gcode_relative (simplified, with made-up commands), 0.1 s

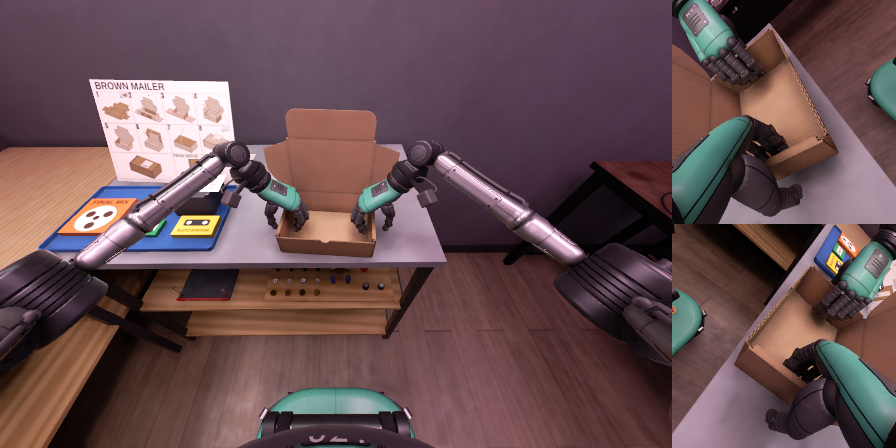R 519 -101 837, -1 -14 -99, 1 99 -14, 40, tips 15 19 125, 21 74 125, 4 75 125, -12 75 122, -28 80 109. L 532 133 831, 0 14 -99, -5 99 14, 39, tips 15 -20 124, 21 -74 125, 4 -74 125, -12 -75 121, -27 -76 109. Base. Head 0 41. Camera 141 0 1285, 66 0 -75, 0 -100 0

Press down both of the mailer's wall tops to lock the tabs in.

T1 G91 G1 X-2.1 Y4.3 Z7.9 A1.0 B0.0 C-2.0 S40.4
T1 M100 (little) 0.0 -1.1 0.0
T2 G91 G1 X1.1 Y-0.1 Z10.0 A-0.5 B0.0 C-2.0 S39.9
